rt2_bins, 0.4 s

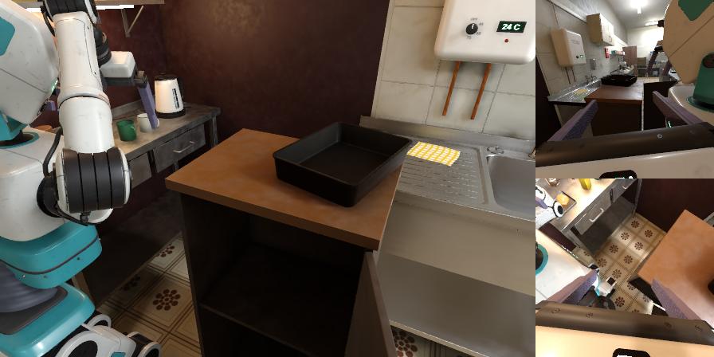R 181 -244 1277, 37 23 -90, 50 -87 -2, 128. L 277 77 1258, 22 -97 -7, -97 -22 9, 128. Camera -307 -852 1530, 78 38 -49, 44 -90 0

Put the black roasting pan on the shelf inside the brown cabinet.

0 135 124 131 127 126 126 0 128 128 128 128 128 128 0
